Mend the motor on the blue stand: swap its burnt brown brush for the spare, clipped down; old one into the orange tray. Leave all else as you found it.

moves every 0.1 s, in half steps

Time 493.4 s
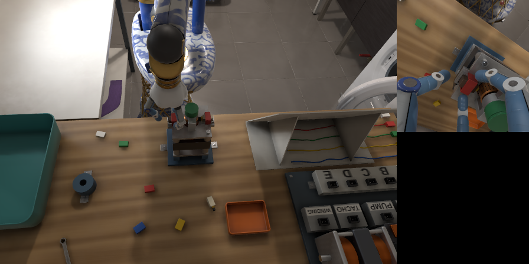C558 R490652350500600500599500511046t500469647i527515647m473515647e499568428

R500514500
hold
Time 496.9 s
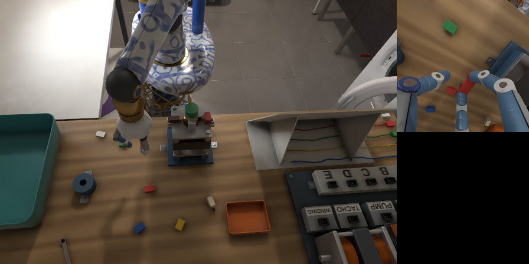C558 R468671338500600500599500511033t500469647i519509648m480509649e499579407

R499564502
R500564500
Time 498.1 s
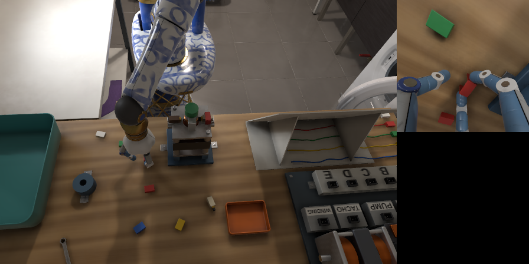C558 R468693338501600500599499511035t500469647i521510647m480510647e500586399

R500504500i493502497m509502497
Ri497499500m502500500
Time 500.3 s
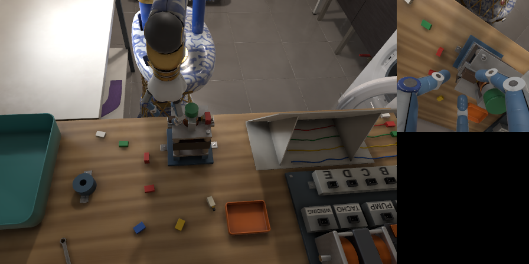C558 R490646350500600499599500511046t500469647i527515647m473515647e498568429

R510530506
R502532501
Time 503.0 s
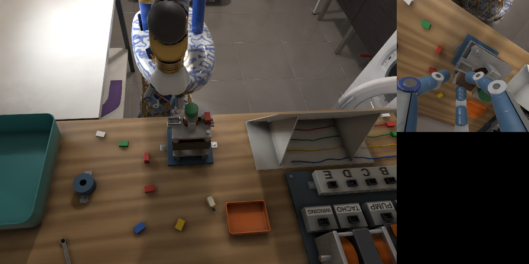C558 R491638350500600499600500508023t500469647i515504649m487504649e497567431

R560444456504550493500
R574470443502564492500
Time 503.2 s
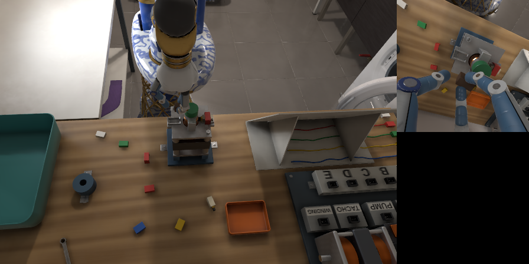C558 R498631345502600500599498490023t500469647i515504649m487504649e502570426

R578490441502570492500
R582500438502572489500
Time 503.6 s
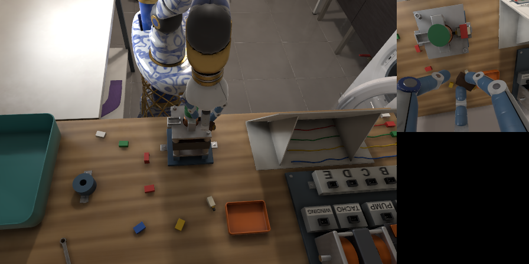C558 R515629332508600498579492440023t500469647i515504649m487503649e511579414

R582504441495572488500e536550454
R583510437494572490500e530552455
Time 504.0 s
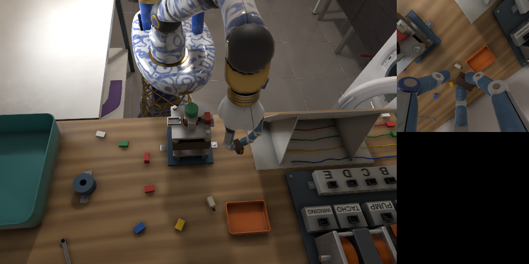C558 R533631319510599490536487408023t500469647i514504649m487503649e518591403

R565564443492552493500
R547584451494534494500
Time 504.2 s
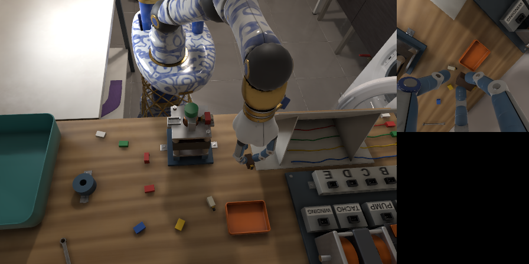C558 R540637312509599486516484403023t500469647i514504649m487503649e521597399

R529598461496516495500
R518606469497506498500
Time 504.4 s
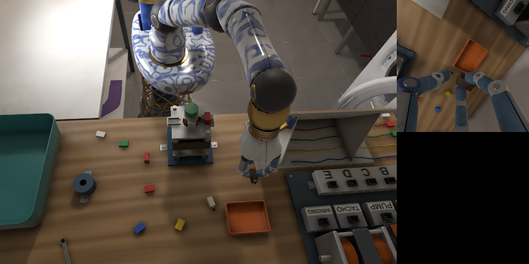C558 R543648308509598484509483402023t500469647i514504649m487503649e523602396

R513608473
R509604475e521546484
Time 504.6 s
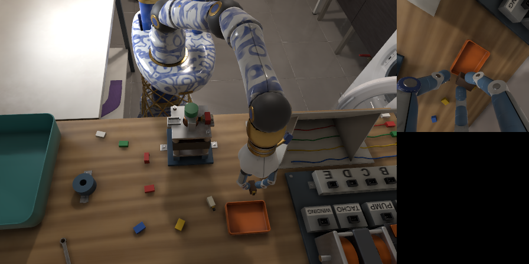C558 R545660305509598483509483402023t500469647i514504649m487503649e525606395

R508598477e516546484
R506582481e509538484
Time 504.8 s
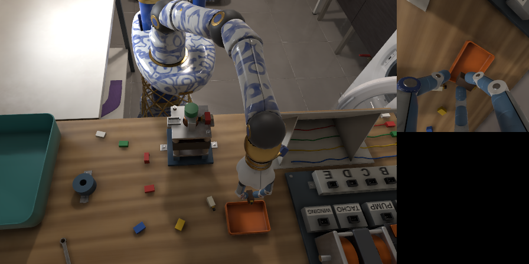C558 R546671302509598483509483402023t500469647i514504649m487503649e527612393

R504558486e505530487
R502532492
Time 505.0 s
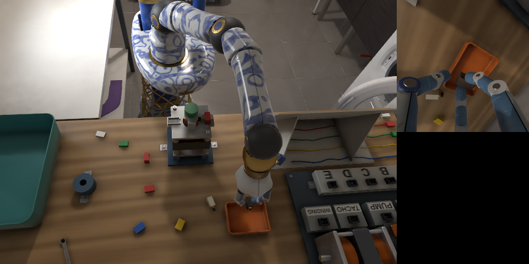C558 R546677300509598483509482402023t500469647i514504649m487503649e527616391

hold
hold
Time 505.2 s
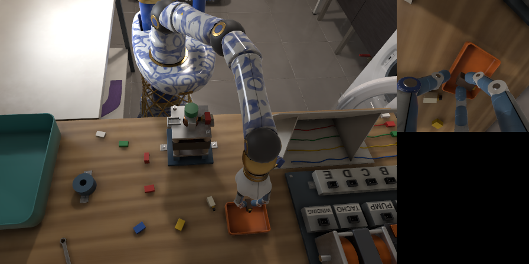C558 R547679300509598483509482402023t500469647i514504649m487503649e527616391

hold
R506508497498514492500
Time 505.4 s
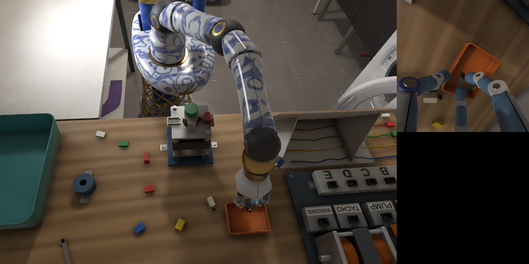C558 R547679300510598482507482402023t500469647i514504649m487503649e527616391

R511518493495526485500
R511530493493524489500
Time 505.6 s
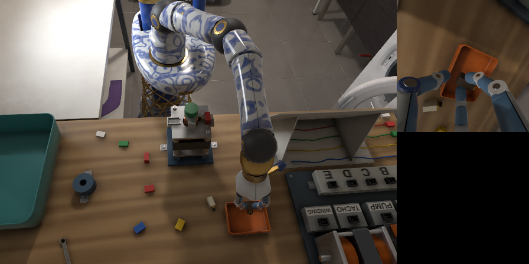C558 R548682299514597479495480402023t500469647i514504649m487503649e528616392

R509538496495516493500
R504534498498508496500
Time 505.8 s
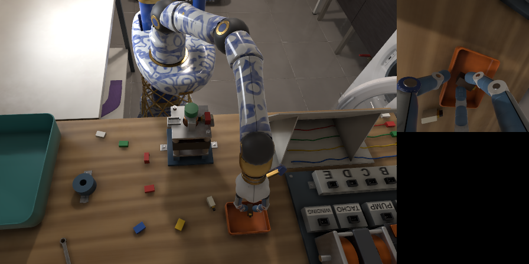C558 R549686298514596477490479403023t500469647i514504649m487503649e530616393

R500524500
R499518502
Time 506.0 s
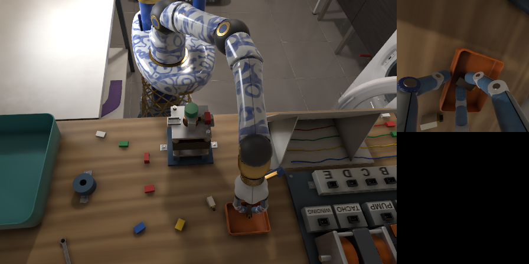C558 R549689298515596477489478403023t500469647i514504649m487503649e530617393

R500514500500500500500
hold
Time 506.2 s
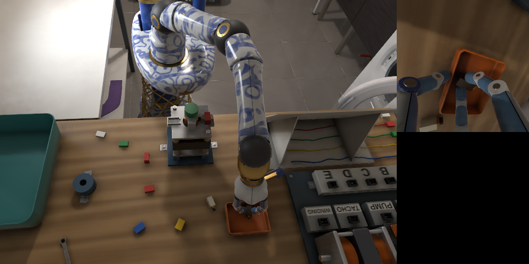C558 R549689298515596477489478403023t500469647i515504649m488504649e531618393

hold
hold
Ri494499498m506499498
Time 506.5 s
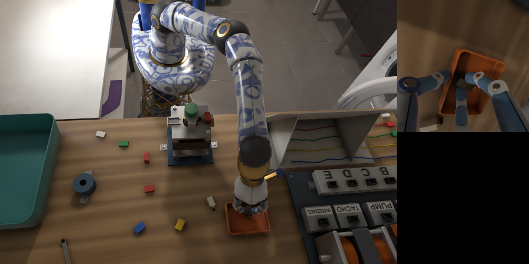C558 R549689298515596477489478403023t500469647i515504649m488504649e531618393

Ri499500500m501500500
Rt500499500i501500500m499501500
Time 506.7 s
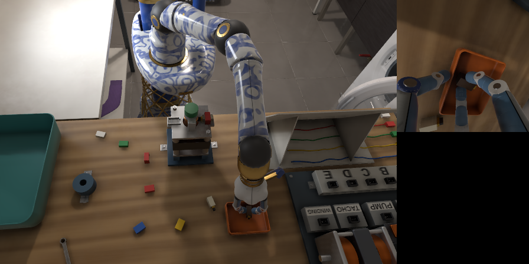C558 R549690298515596477489478403025t500469647i516505650m487504650e531618393

Rt500498500i501501500m498501500
Rt500497500i501501499m498501499
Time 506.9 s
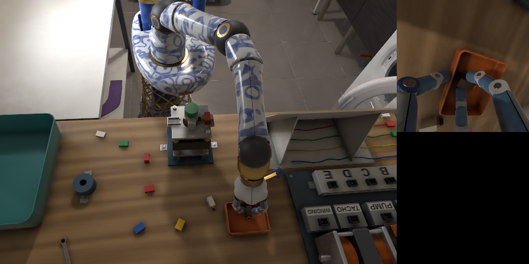C558 R549690298515596477489478403027t500468647i517505650m486504650e531618393

R500500500t500496500i502502499m498502499
Rt500496500i505505498m495505499
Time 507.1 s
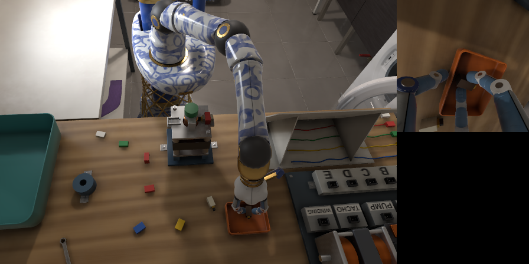C558 R549690298515596477489478403030t500465647i518506649m485505649e531618393

Rt500499500i508507498m492507498
Rt500501499i506506498m492507498
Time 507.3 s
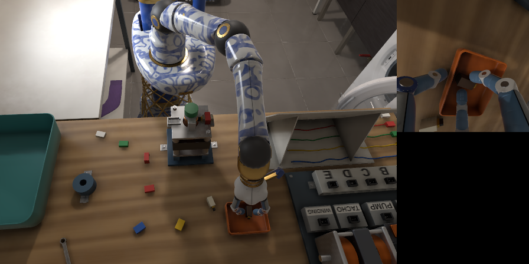C558 R549690298515596477489478403038t500464647i522510647m481509648e531618393

Rt500504500i503504499m495505499
Rt500504500
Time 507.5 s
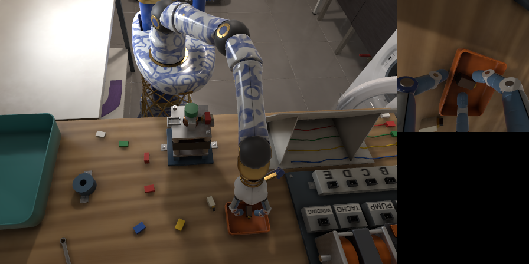C558 R549690298515596477489478403041t500466647i523512647m478512647e531618393

Rt500505500i499501500
Rt500505500
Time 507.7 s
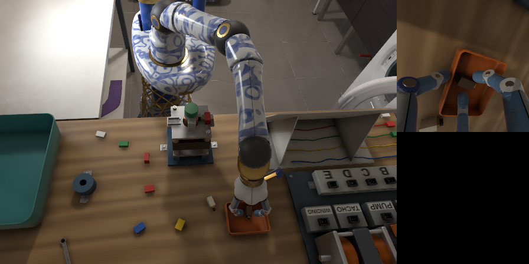C558 R549690298515596477489478403040t500469647i523513647m477513647e531618393

Rt500505500
Rt500503500
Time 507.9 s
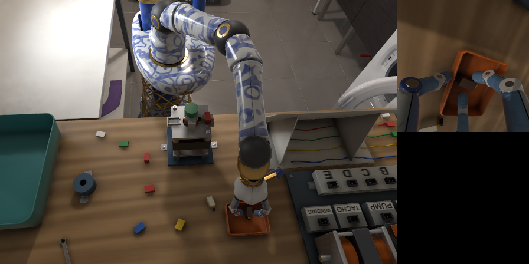C558 R549690298515596477489478403037t500472647i523513647m477513647e531618393

hold
R500482500
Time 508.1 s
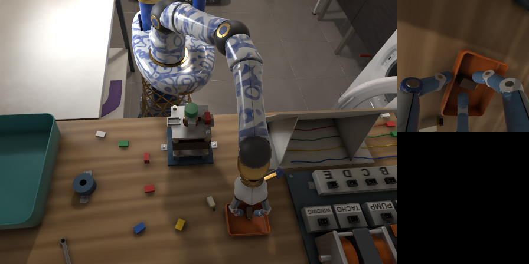C558 R549690298515596477490478403037t500473647i523513647m477513647e531618393

R500452500
R483432502503492502500
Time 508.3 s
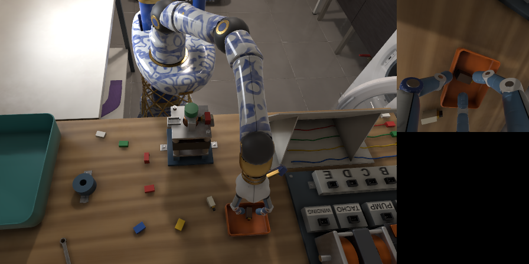C558 R549683298515596477491478403037t500473647i523513647m477513647e530616393

R453428505511478509500t500501500
R427438507517464514500
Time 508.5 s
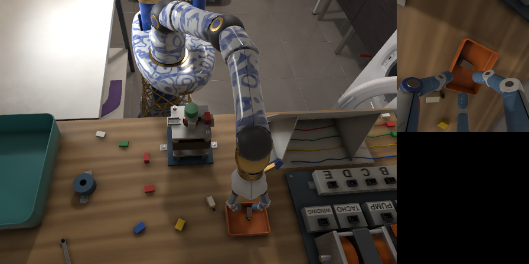C558 R542675299513598483502483402037t500473647i523513647m477513647e526613392

R411452506521456516500t500501500
R405474508520456518500
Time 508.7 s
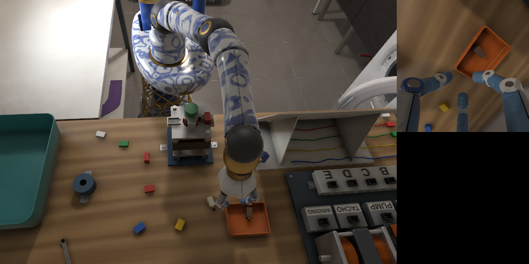C558 R532671300508599492519490402036t500474647i523513647m477513647e519613387

R409496510518458522500e462522469
R433516508513468517500e481524480
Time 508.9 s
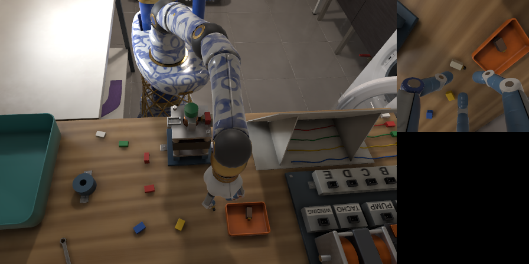C558 R523671302501600498534497406036t500474647i523513647m477513647e515615384

R468538503507484508500
R491538499
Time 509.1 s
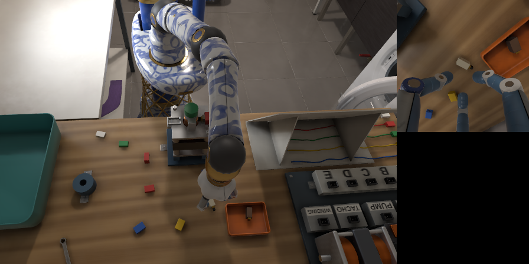C558 R521676302500600499538500407036t500474647i523513647m477513647e515617383

R500520500
hold
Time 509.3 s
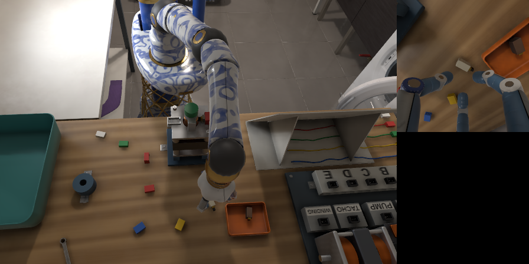C558 R521677302499600500538500407036t500474647i523513647m477513647e515618383

hold
hold
R502524513t500495500i504502500m496502500
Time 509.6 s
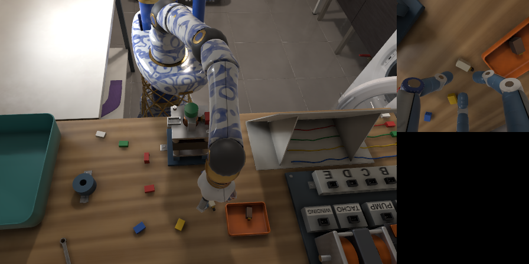C558 R521677302499600500538500407036t500474647i523513647m477513647e515618383

R503546523
R503550518i504502500
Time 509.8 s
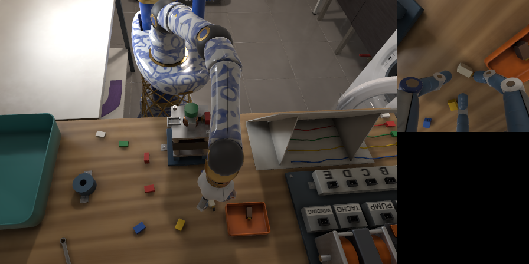C558 R521682304500600500538500407042t500470647i525514647m475514647e519616385

R500544507
R499536502
